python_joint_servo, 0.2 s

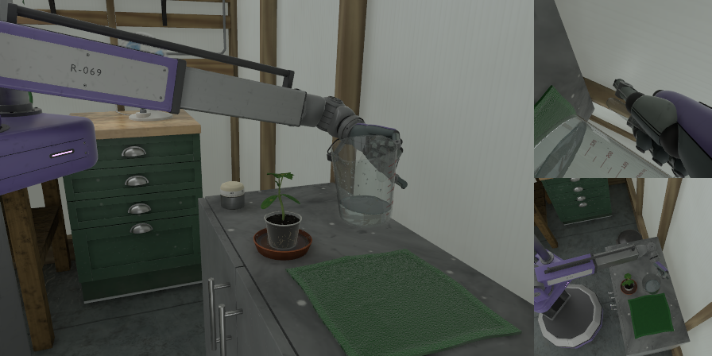R joints -55 78 252 -72 -83 23, 624 455 954, 30 -88 -37, 94 33 -3, 0, tips 64 96 79, 21 30 62, 5 27 57, -11 25 49, -26 33 63. Torso joints 698. Camera 738 -324 1183, -41 86 -30, 90 43 0
arm.servo_j([-0.960, 1.364, 0.252, -1.264, -1.455, 0.396])
arm.gripper.move(0.000)
arm.move_thumb(0.064, 0.096, 0.079)
arm.move_index(0.021, 0.030, 0.062)
arm.move_middle(0.005, 0.027, 0.057)
arm.move_ring(-0.011, 0.025, 0.049)
arm.move_little(-0.026, 0.033, 0.063)
torso.move(0.698)

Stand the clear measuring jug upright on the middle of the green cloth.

arm.servo_j([-0.910, 1.360, 0.269, -1.267, -1.579, 0.448])
arm.move_thumb(0.064, 0.096, 0.080)
arm.move_index(0.021, 0.031, 0.060)
arm.move_middle(0.005, 0.029, 0.055)
arm.move_ring(-0.011, 0.026, 0.047)
arm.move_little(-0.027, 0.033, 0.062)
